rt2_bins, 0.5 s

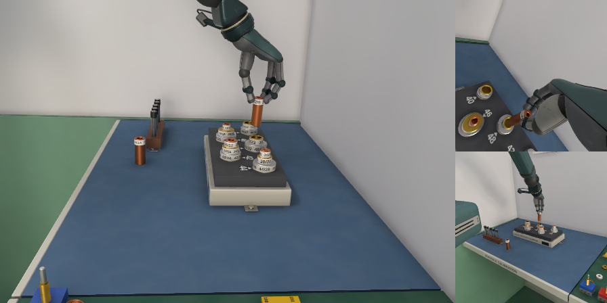R 740 -85 171, -1 0 -100, 99 -14 -1, 14, tips 15 31 124, 24 59 125, 7 60 125. Camera 284 -807 356, 45 83 -34, 89 -46 5

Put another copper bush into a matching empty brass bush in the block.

0 129 128 123 128 128 128 255 128 128 128 128 128 128 128 128 128
